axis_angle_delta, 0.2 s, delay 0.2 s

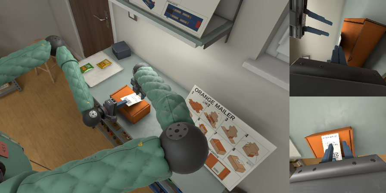R 778 -74 143, 6 16 -99, 2 -99 -16, 30. L 695 -33 111, 97 0 -24, -24 0 -97, 0. Base. Camera 334 -595 948, 43 47 -77, 74 -68 0

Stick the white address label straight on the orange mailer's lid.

right position: 0.3 4.0 -4.7; rotation: -0.93 0.37 -0.06 9.5
left position: -0.5 0.1 -1.9; rotation: 0.86 0.20 -0.48 0.1; gripper: 0.0
base: 0.0 0.0 0.0
